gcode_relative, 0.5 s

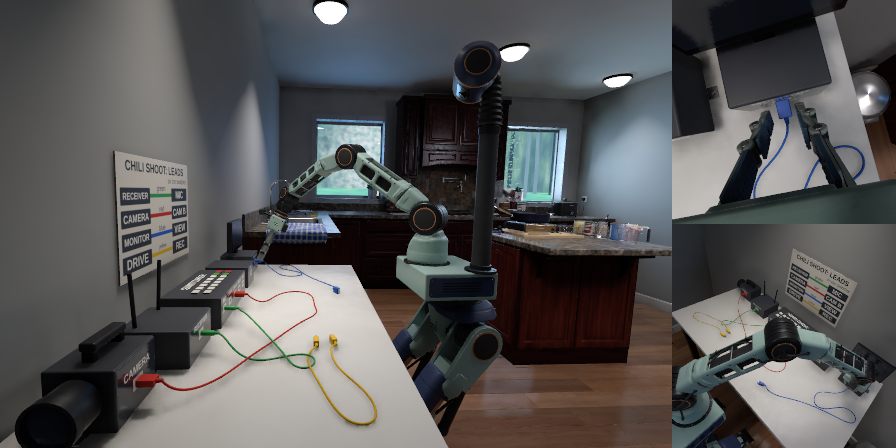R 603 -414 74, 41 -3 -91, -5 -100 1, 36. Base. Camera 474 1039 352, -13 -99 -10, -99 13 2

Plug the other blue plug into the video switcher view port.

G91 G1 X-65.0 Y73.8 Z29.6 A-0.1 B2.2 C25.0 S22.0
